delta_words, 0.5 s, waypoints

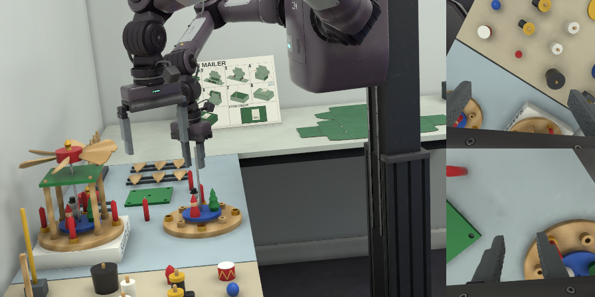R -128 529 1814, 1 100 1, 83 0 -56, 36. L -162 328 1299, 0 100 0, -86 0 -51, 110. Base. Camera 649, -2 26 96, 100 9 0

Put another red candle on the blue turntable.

R left 24 down 14 away 105 cw 1 L away 1 tipaway 0 B500500500
